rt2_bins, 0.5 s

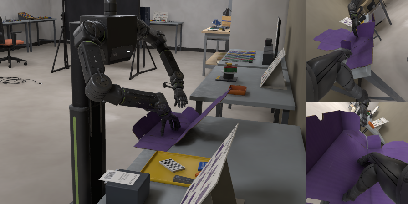R 419 -36 832, 0 4 -100, 8 100 4, 81, tips 12 -13 102, 18 90 104, 3 89 105, -11 90 102, -24 88 86. L 297 315 844, 12 -19 -97, -61 76 -23, 81, tips 13 31 89, 18 -110 89, 4 -111 91, -11 -111 87, -26 -106 69. Base. Camera 1200 -1564 1458, -48 84 -27, 87 50 2

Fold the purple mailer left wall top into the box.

0 128 128 128 128 128 128 20 128 128 128 128 128 128 128 130 128 128 128 128 128 128 128 73 135 83 85 90 125 0 128 128 128 128 128 128 128 128 128 128 128 128 128 128 128 128 128 128
